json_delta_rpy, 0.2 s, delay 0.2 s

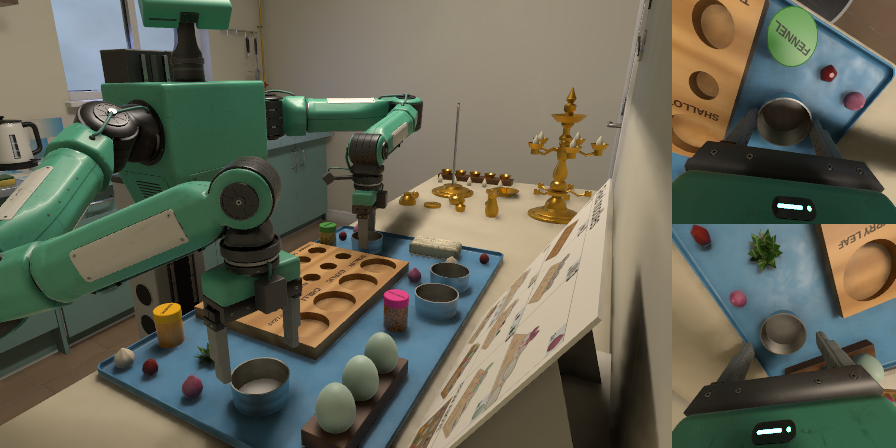R 577 -409 72, 0 0 -100, 26 97 0, 92. L 461 123 35, 0 0 -100, -26 97 0, 75. Camera 908 -773 401, -49 82 -32, 86 51 -1

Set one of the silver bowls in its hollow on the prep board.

{"left": {"position": {"x": 11.1, "y": -14.7, "z": 20.3}, "grip": 0.64}}
